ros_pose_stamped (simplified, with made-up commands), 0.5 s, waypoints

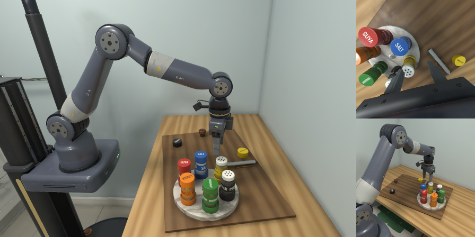R 612 -17 156, 0 0 -100, 26 97 0, 61. Base. Camera 550 -624 556, -11 90 -43, 99 9 -6
pose: {position: {x: 0.6119, y: -0.0172, z: 0.1555}, orientation: {x: 0.130, y: 0.991, z: -0.002, w: 0.003}}
gripper: {position: 0.0614}
base: {forward: 0.0000, left: 0.0000, turn_left: 0.000}

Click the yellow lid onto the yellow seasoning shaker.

pose: {position: {x: 0.6897, y: 0.0795, z: 0.1394}, orientation: {x: 0.130, y: 0.992, z: 0.000, w: 0.004}}
base: {forward: -0.0001, left: -0.0001, turn_left: 0.000}
